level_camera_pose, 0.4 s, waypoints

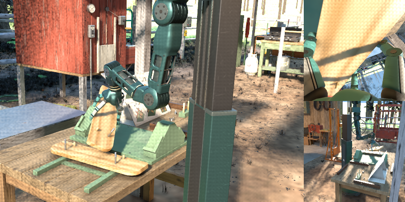R -229 480 1624, -54 81 22, -84 -52 -17, 132, tips 0 -97 145, 54 31 155, -55 31 154. Base. Camera 641, 1 25 97, 100 -4 0
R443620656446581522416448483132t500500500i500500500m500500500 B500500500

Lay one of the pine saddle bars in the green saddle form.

R446621661466591523411477460117t499552512i479478498m527469495
